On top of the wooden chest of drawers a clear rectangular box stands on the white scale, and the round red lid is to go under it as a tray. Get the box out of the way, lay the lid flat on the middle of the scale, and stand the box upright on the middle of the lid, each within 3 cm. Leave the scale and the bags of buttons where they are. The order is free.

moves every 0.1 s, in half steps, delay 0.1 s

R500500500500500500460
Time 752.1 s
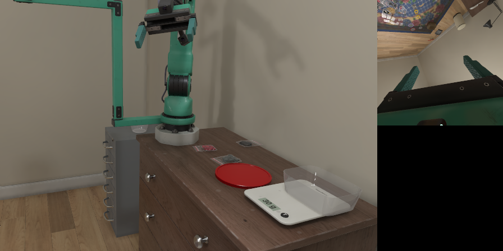C516 R485505437495548412597482485110

R511508495501504488460
R526522489502508472460
R550544479505518448460
R572564470510526426466
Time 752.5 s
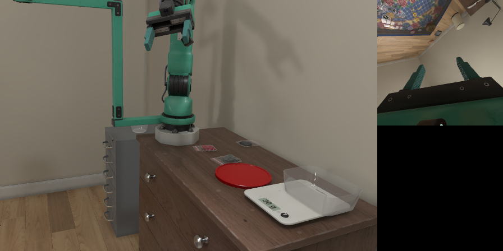C516 R489508435497549413593470480060

R593576467515534410500
R605584465520540402500
R612586468524544401500
R615586471526546401500
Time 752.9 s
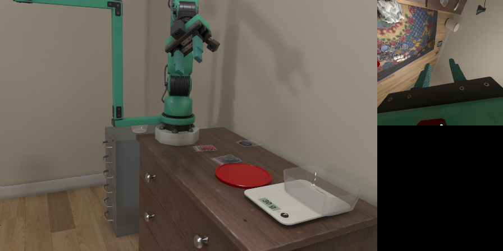C516 R505522429508557418559431458044

R616584477528548405500
R618584481532550408500
R619584487534552411500
R621584491537554414500
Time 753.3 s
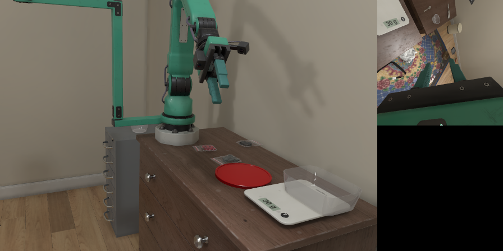C516 R524536426518564425503423436044

R622584497539556418500
R623582499541556421500
R623582505541558426500
R621580508543560429500
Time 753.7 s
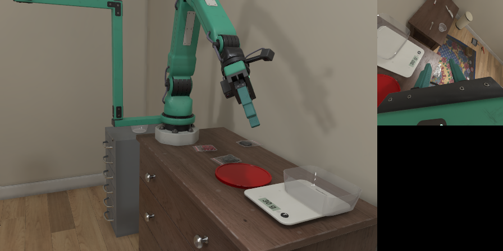C516 R546551425527571435445455429044

R621582513544560433500
R620582516544560437500
R612586513542556445500
R599590510536548455500
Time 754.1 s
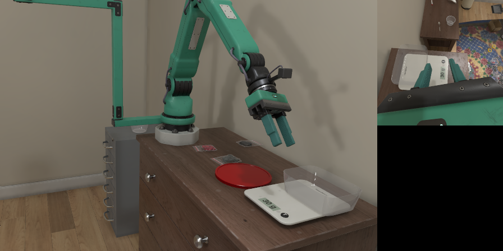C516 R563563427531576442418491444044

R575584502527536469500
R549572495515522481500
R528548493
hold
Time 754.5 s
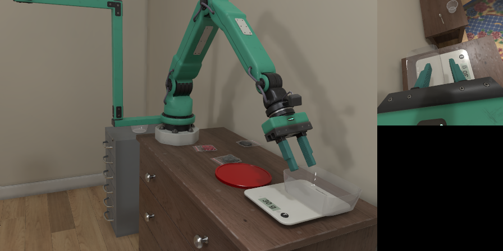C516 R572576427533578447410509458044

hold
hold
hold
R505518493
R510536484
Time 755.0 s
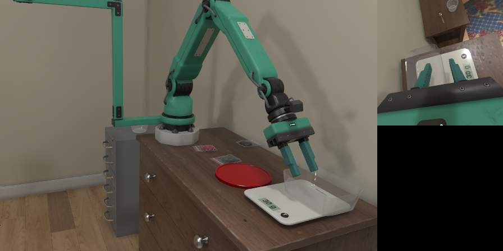C516 R573577426533578446410510458044

R514554475
R517562471
R517560471
R513550478
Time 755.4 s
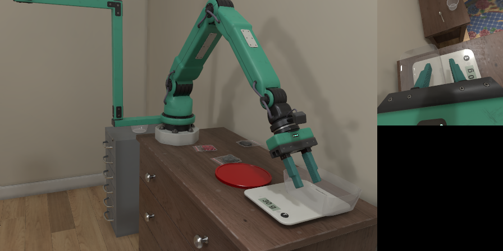C516 R576586422533578447410510458044

R509530487
hold
hold
R500502500500500500460
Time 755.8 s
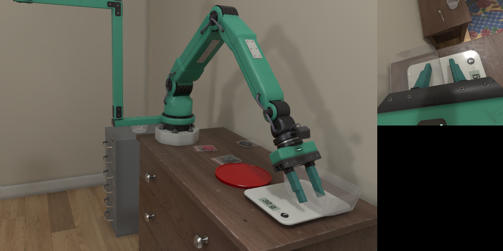C516 R577591420533578446410510458044

R500500500500500500460
R500500500500500500460
R500500500500500500466
hold
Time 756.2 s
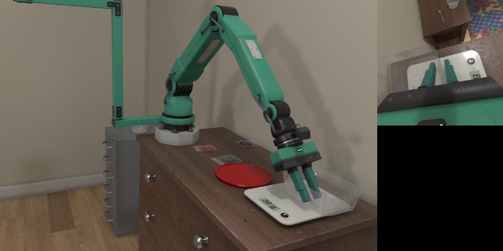C516 R577590420533577446410510459004

hold
R497500499
R497488499
R496474497
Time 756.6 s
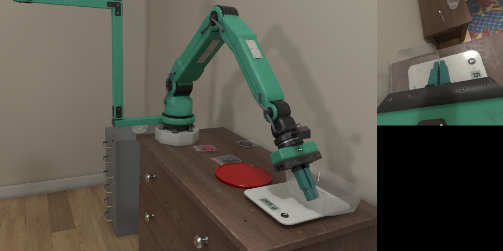C516 R577590420533578446410510459003

R496460497
R500458500
R500468500
hold
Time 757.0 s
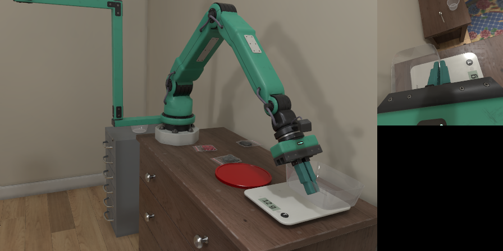C516 R577585420533578446410510458003

hold
hold
hold
R502500521500498500500
R504500547500494500500
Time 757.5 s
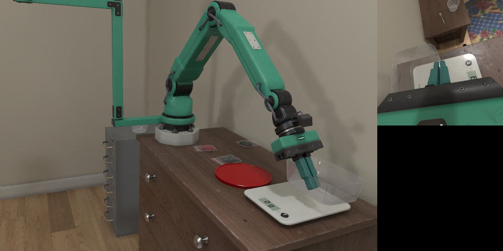C516 R577583420533578446410510458003

R504500583500492500500
R503500608500488500500
R501500625500486500500
R496500634500486500500
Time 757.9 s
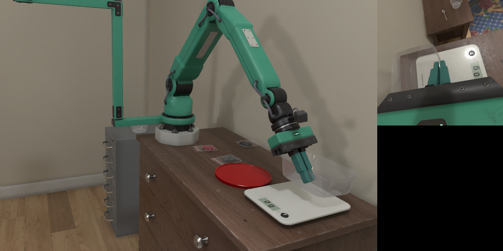C516 R577583434536577448412510454003

R492500639502484499500
R488500640503484501500
R483500639503484501500
R477502637500484500500
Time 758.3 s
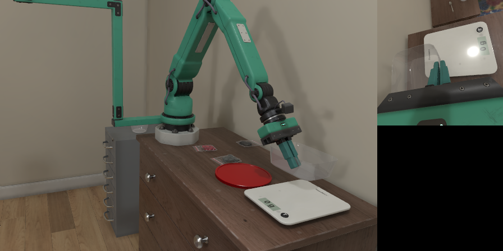C516 R575583456540578451416510446003

R472502635500484500500
R467504631500484500500
R467514617500486500500
R469526599502488499500
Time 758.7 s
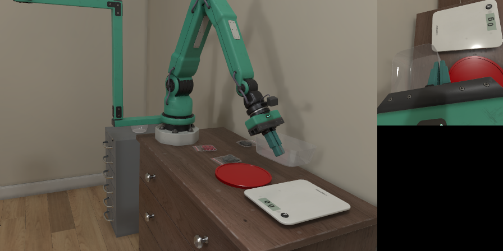C516 R569584481545577455422510438003

R478542567
R488550538
R496552518501498502500
R499546507
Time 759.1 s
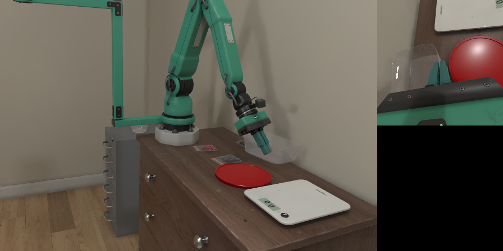C516 R566590489546578457424510436003

R499532503
R500516500500500500537
hold
hold
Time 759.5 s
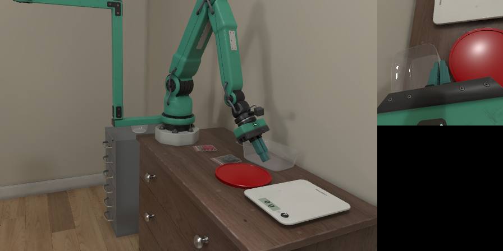C516 R567595490547577458424511436003

hold
R496500497
hold
hold
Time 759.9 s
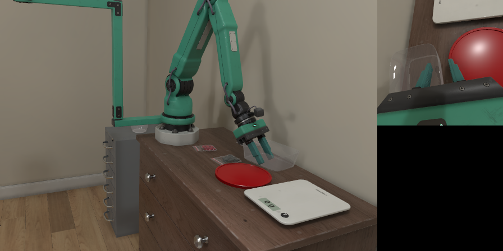C516 R566595490546578458424510435040

hold
R502478499
R501456497502502499500
R496434488512516496500
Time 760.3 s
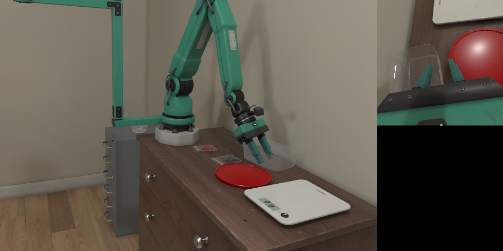C516 R566591489546578458424511436040

R489430479523534493500
R478450466538558490500
R470476459547576487500
R465498453553590485500
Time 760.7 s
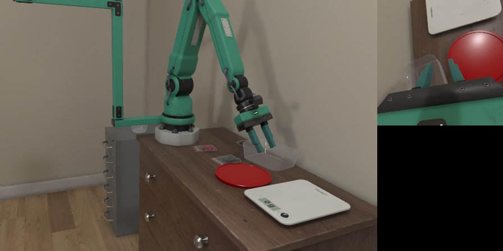C516 R564584485539583461411524462040

R462510452553596485500
R460514453550598488500
R459516454546598490500
R458518456543596492500
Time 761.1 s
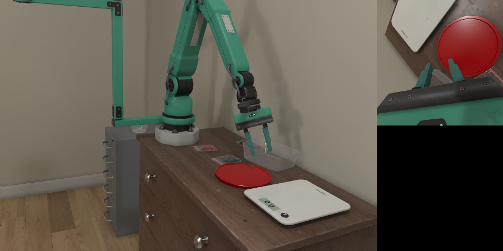C516 R557586476524592470410533530040

R459522458538594492500
R459530463535590494500
R462538465530582496500
R472544476521560498500
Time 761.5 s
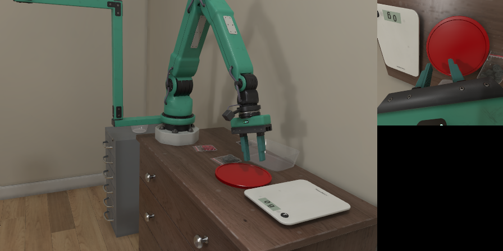C516 R550591470514597479438525575040

R484544486513536500500
R490532494
R496518497502506499500
hold
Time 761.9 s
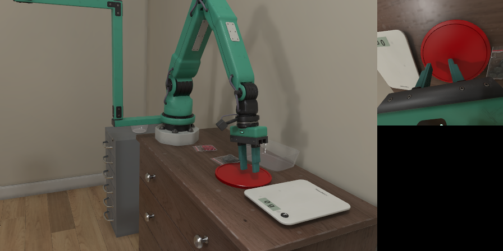C516 R549596469512598482447521582040

hold
R500500500
hold
R500502500
R500506500
R500512500
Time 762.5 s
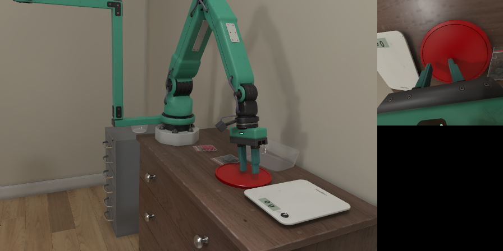C516 R549596469512598482447522582040

R500514500
R500516500
R500516500
R500516500
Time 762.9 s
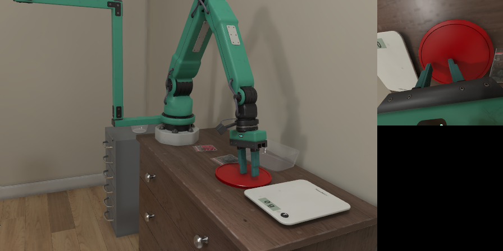C516 R549599469512598482447522582040

R500500500
hold
hold
hold
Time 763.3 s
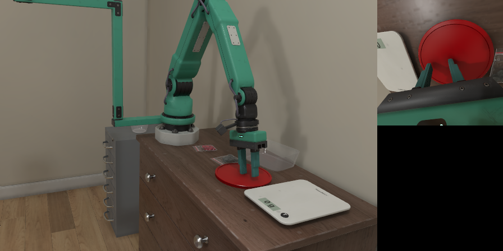C516 R549598469512598482447522582040

R500500500
hold
hold
R500502500
R500504500
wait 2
R491504491500504500500
R481504480500508500500
R459504467500514500500
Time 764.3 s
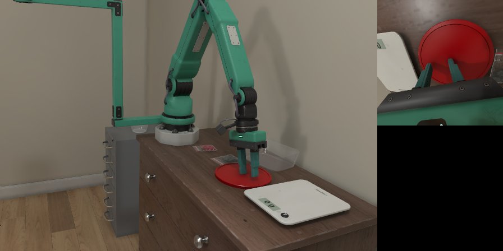C516 R548599468511598482449521583040

R435504461500520500500
R414504463500524500500
R398504471500528500500
R389504489500528500500
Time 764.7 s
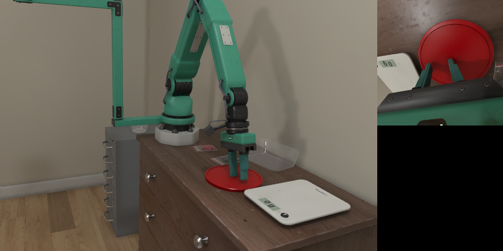C516 R534599462509598481461521590040

R385504507500528500500
R388504527500528500500
R392504543500526500500
R396504557500524500500
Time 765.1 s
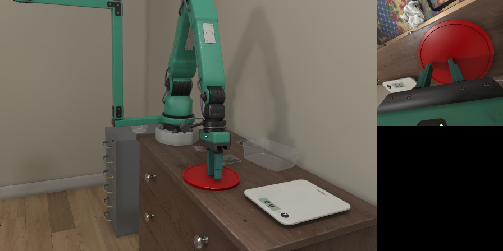C516 R519599465506598479474521594040

R403504565500524500500
R408504567500524500500
R414504566500524500500
R429504554500520500500
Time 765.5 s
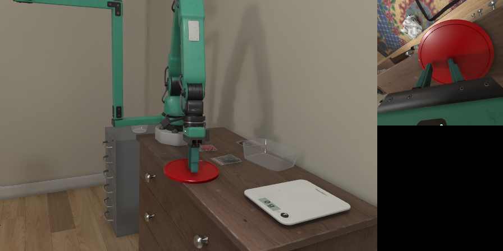C516 R504599475503598479487522597040

R447504540500516500500
R465504524
hold
hold
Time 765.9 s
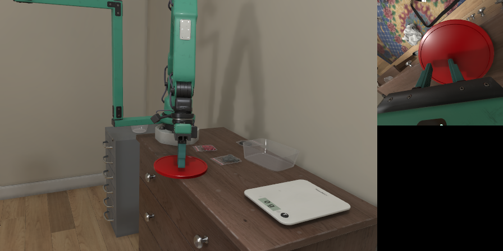C516 R498599480502598478494522597040

hold
hold
hold
R496484502506502499500
R496466502514504502515
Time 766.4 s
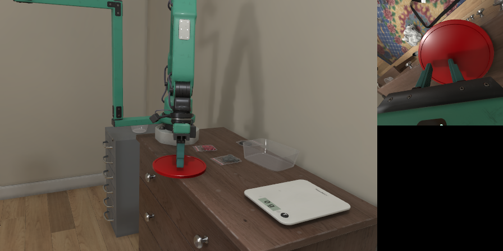C516 R497598480501598480494520598040

R488456495531510500500
R482458487547518501500
R474464480562526502500
R468472476572530501500
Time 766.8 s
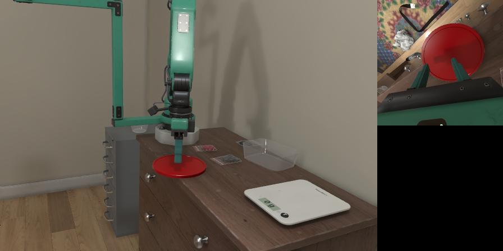C516 R494591478500600508505492600055

R462476474578534503500
R461482475585536504500
R461484475589536507500
R464492478590530506500
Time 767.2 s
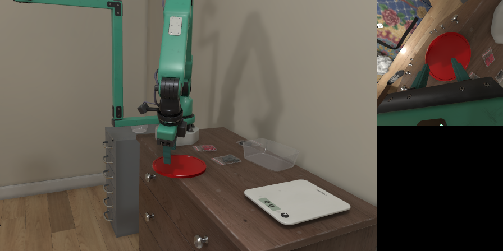C516 R487588473503585553525448582055

R469498482588526505500
R478508488575516502500
R488514495556510501500
R497512499536504500500
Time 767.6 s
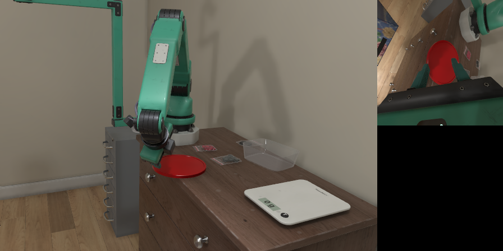C516 R484589471508559580532422554055

hold
R500502500
hold
hold
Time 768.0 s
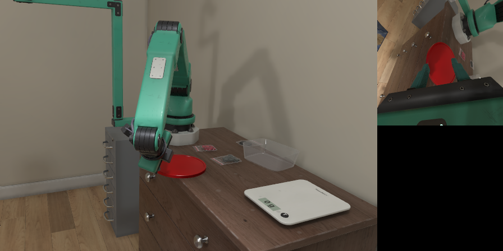C516 R483590471509553585533418548055

R500520500502500499500
R499542498504500500500
R499564498506500499500
R500570500506500499500
R508558516506498499500
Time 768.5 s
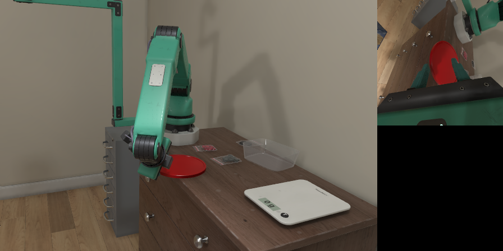C516 R483597471509550586532417545055

R518538531504494500500
R524518539502492499500
R523506537500492500500
R515502526
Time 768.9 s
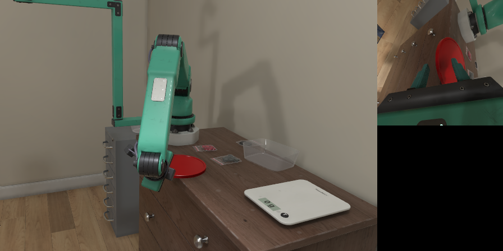C516 R486603476507548587531416544055

R508498512500498500486
R502486504
R499470498500500500483
R500454500
